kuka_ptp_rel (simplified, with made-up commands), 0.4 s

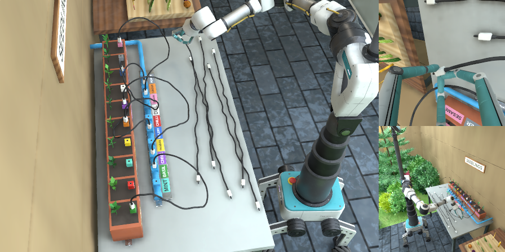R joints 65 65 -78 99 38 -80 -30, 657 -554 907, 37 -49 -79, 40 85 -34, 10, tips 0 -12 198, -7 7 193, -12 4 198. Torso joints 360. Base. Camera 617 1095 2294, 0 -62 -78, -100 0 0

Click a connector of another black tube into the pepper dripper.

PTP_REL {A1 3.37, A2 2.00, A3 8.10, A4 -4.16, A5 13.47, A6 0.34, A7 5.42}
GRIP(44.8)
